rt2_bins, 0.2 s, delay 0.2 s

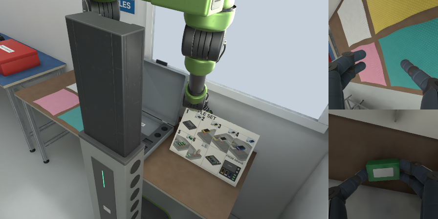R 549 -150 38, -3 -5 -100, -27 96 -4, 50, tips 0 -33 145, 12 34 146, -12 33 147. L 247 548 185, 29 51 -81, -37 -72 -59, 60, tips 0 39 146, 12 -38 147, -12 -38 147. Base. Camera -557 -476 982, 70 40 -59, 55 -83 9

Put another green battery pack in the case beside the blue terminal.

0 128 128 137 134 122 128 185 128 128 128 128 129 128 128 128 128 128 128 128 128 128 128 134 128 128 128 128 128 128 128 128 128 128 128 128
